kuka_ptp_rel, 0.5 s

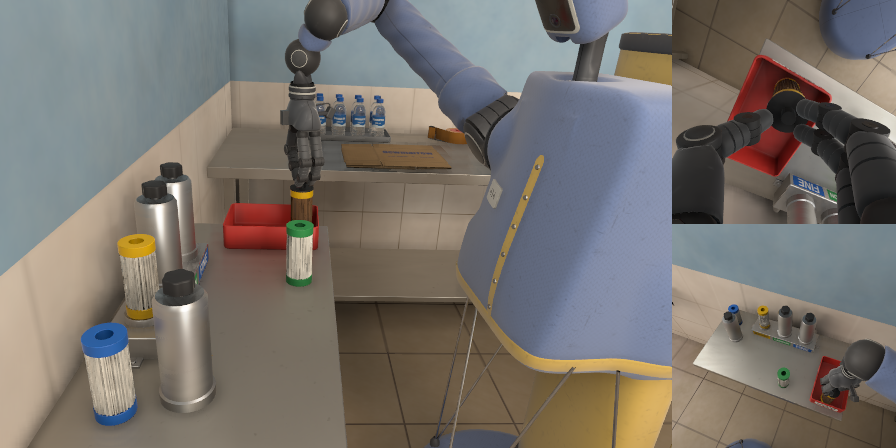R joints 146 56 -125 136 -79 30 53, 510 -319 161, 0 0 -100, -36 93 0, 24, tips 0 -24 177, 15 23 178, -15 22 178. Torso joints 463. Base. Camera 583 807 511, -13 -91 -39, -99 12 5

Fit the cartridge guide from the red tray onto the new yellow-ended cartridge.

PTP_REL {A1 0.19, A2 -0.20, A3 -0.96, A4 0.18, A5 0.81, A6 -0.50, A7 0.22}
GRIP(24.0)
